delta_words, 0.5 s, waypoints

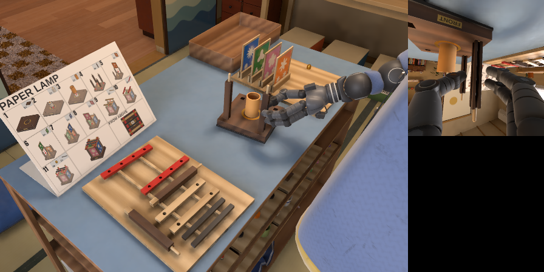R 211 677 860, -89 43 12, -14 -1 -99, 40, tips 0 -32 176, 15 31 178, -15 30 178. Base. Camera 797, 0 68 74, 100 0 0

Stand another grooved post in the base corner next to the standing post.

R left 9 up 19 away 4 tipaway 2 ccw 28 tipright 8 open 1t500500500i500500500m500500500 B500500500
